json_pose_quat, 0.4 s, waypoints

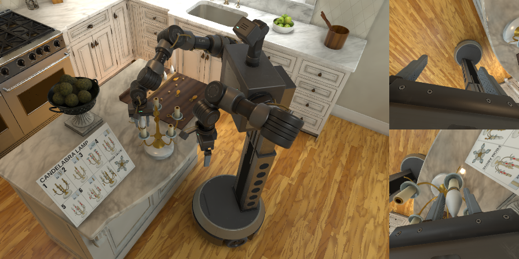R 575 32 303, 1 0 -100, 100 -5 1, 41. L 360 361 441, 0 0 -100, 0 -100 0, 110. Base. Camera 582 1066 1341, -17 -67 -73, -98 21 4
{"right": {"position": [0.575, 0.032, 0.303], "rotation": [0.004, 0.725, 0.689, 0.001], "gripper": 0.041}, "left": {"position": [0.360, 0.361, 0.441], "rotation": [0.000, 1.000, 0.000, -0.001], "gripper": 0.110}, "base": [0.000, 0.000, 0.000]}

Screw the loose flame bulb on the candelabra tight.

{"right": {"position": [0.575, 0.031, 0.304], "rotation": [0.004, 0.374, 0.927, 0.003]}}
